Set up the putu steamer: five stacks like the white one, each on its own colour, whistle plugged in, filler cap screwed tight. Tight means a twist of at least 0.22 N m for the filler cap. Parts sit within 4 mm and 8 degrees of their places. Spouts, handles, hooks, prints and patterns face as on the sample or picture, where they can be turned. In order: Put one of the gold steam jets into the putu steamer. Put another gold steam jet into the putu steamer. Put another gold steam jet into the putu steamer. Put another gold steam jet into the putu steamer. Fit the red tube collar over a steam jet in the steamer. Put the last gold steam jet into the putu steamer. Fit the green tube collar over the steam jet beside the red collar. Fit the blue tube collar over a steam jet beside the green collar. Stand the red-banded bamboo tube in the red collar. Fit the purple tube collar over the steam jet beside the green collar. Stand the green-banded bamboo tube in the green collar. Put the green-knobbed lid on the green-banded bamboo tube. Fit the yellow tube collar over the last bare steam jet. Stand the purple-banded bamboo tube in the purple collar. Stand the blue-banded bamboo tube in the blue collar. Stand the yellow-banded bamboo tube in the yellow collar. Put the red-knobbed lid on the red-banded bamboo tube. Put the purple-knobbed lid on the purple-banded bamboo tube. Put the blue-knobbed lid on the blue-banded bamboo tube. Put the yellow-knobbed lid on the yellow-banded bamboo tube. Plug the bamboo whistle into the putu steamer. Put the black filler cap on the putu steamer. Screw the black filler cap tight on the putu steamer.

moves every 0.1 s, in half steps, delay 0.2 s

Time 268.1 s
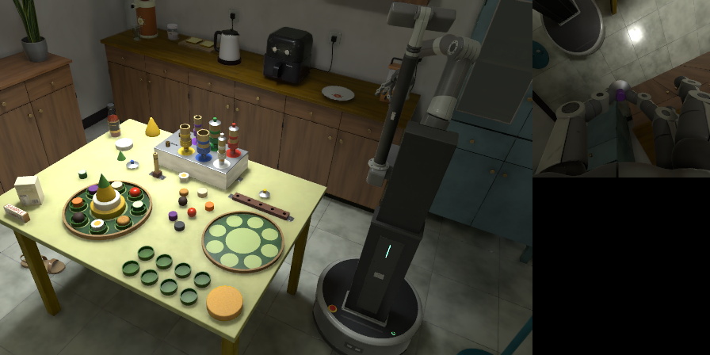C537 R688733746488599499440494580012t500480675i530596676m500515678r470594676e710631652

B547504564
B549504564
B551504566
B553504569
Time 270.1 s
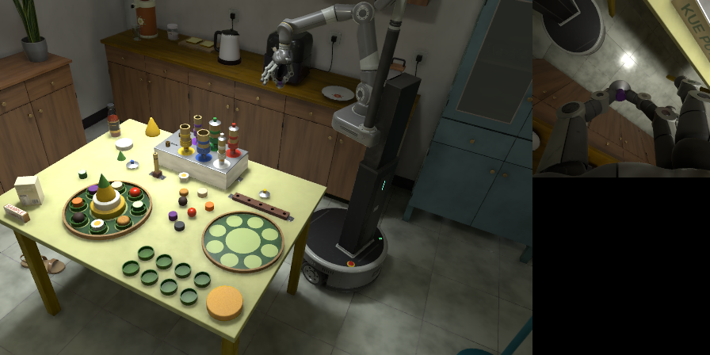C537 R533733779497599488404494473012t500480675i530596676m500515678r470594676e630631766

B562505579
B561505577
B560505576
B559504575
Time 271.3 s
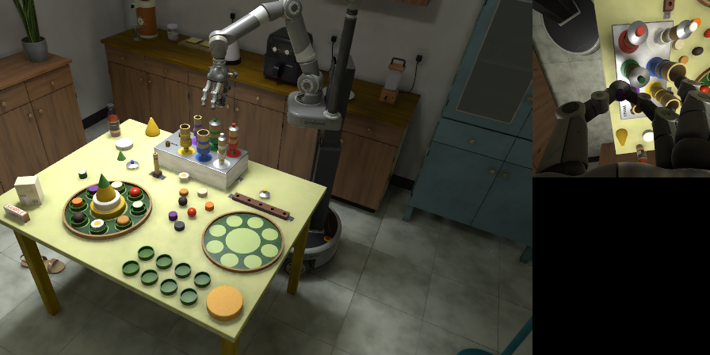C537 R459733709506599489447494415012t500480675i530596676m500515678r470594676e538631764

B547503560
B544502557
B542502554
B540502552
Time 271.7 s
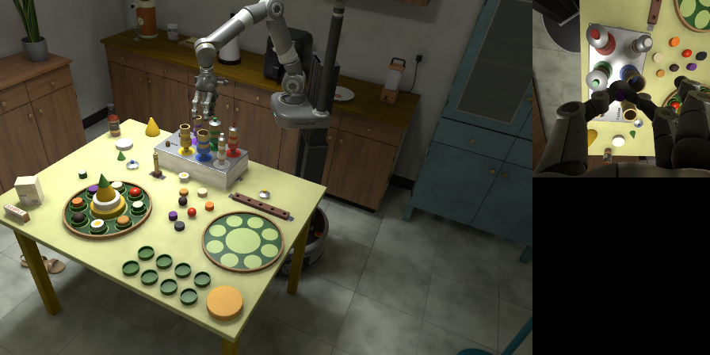C537 R449733681508599491466494406012t500480675i530596676m500515678r470594676e515631752

B539502549
B536502545
B533501542
R501498502 B531501539
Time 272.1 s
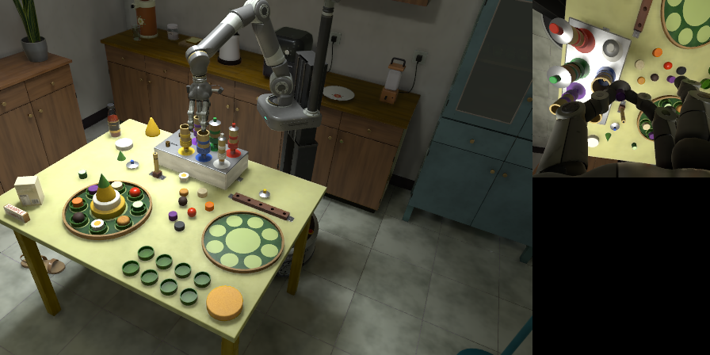C537 R446733658509599492482494402012t500480675i530596676m500515678r470594676e499631738

B529501537
B526501533
B523501529
B521500525
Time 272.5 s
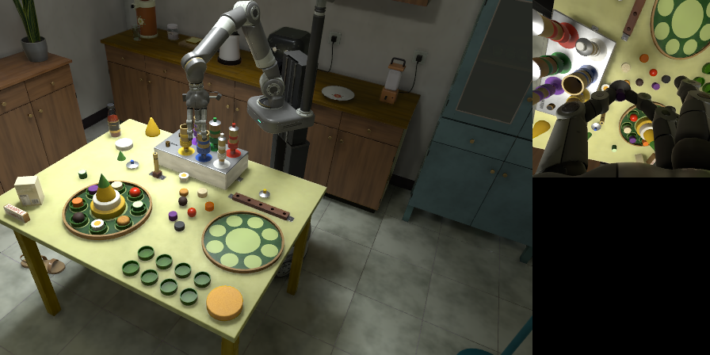C537 R446733640510599493495494400012t500480675i530596676m500515678r470594676e488631726

B518500522
R498500501 B515500520
B512500518
R501498502 B509500514
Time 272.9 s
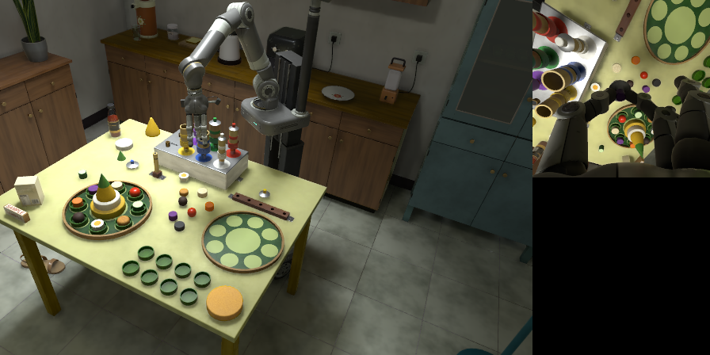C537 R446733629511599494502494400012t500480675i530596676m500515678r470594676e481631717

B506500510
B504500507
hold
hold
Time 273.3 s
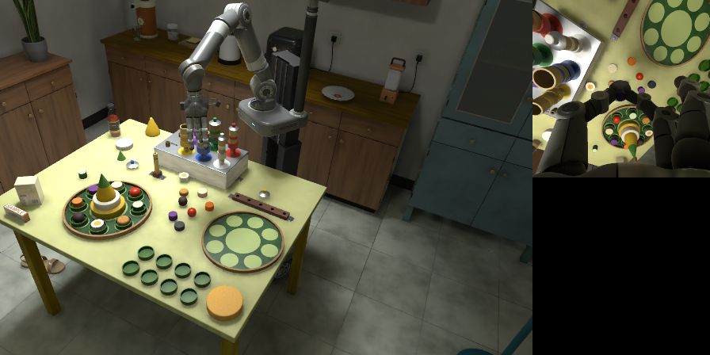C537 R447733624511599495506494400012t500480675i530596676m500515678r470594676e478631713

hold
R498502514 B500500500
R495504528500498500500
R491504550500496500500
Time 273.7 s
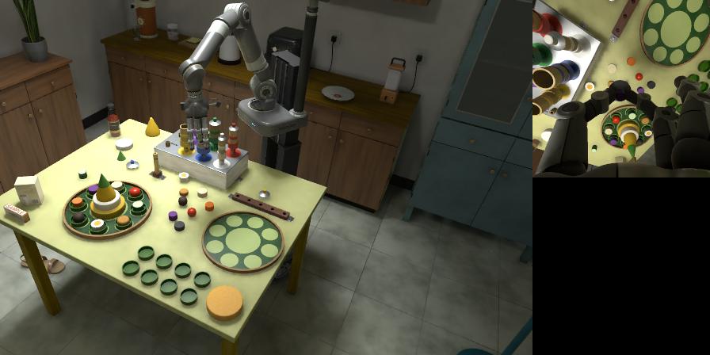C537 R447733624511599494506494400012t500480675i530596676m500515678r470595676e478631713

R487504569500494500500
R484506588500494500500
R482506598500494500500
R484506601502492499500
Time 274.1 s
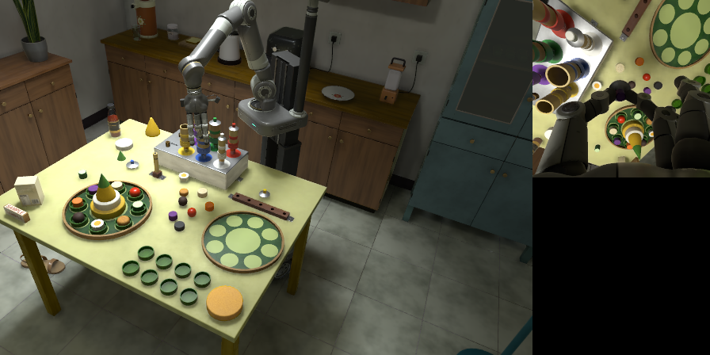C537 R445734637511599494510493401012t500480675i530596676m500515678r470595676e484628717

R484506601503492501500
R481506600503494501500
R482504602502492499500
R482504602502492499500
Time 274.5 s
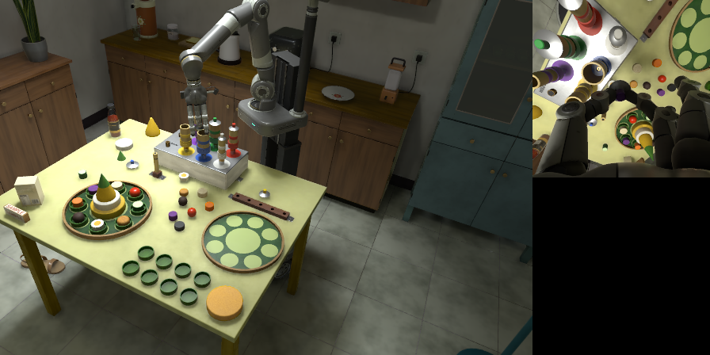C537 R441736660511599495515493401012t500480675i530596676m500515678r470595676e497624723

R480504603502494499500
R482506602503494501500
R481508600503492501500
R483512600502492499500
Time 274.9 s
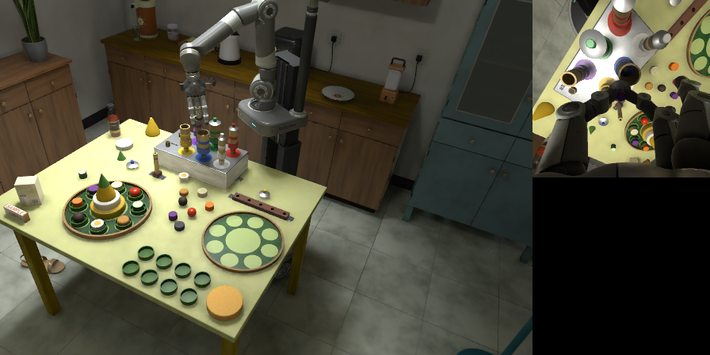C537 R437737682511599495520493402012t500480675i530596676m500515678r470595676e507623724

R483518595502494499500
R485526579503494501500
R489530559503494501500
R494530536
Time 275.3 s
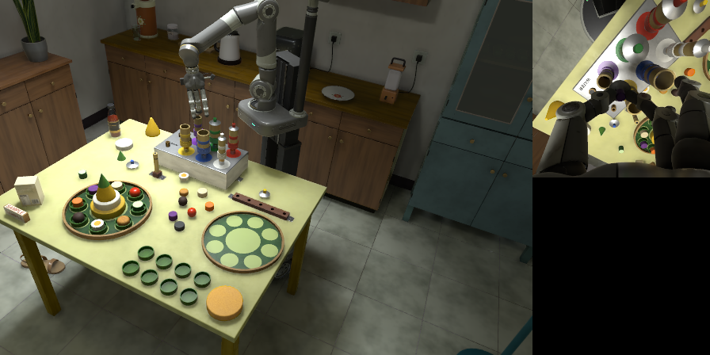C537 R433740704511599496526493404012t500480675i530596676m500515678r470595676e509623725

R496526515
R498514505
hold
R502500499
